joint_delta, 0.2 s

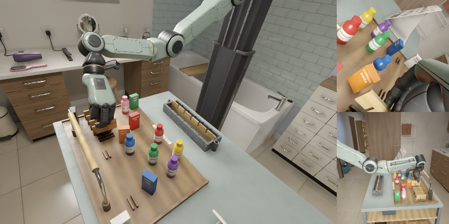R joints 4 52 48 37 -86 -92, 811 77 105, 25 -2 -97, 8 100 0, 0, tips 20 47 149, 31 66 150, 9 66 150, -14 50 68. Torso joints 699. Base. Camera 966 550 527, -57 -55 -61, -75 65 12

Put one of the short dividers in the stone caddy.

R492468608497441553499t501513496i499494498m499492496r500500499 B500500500
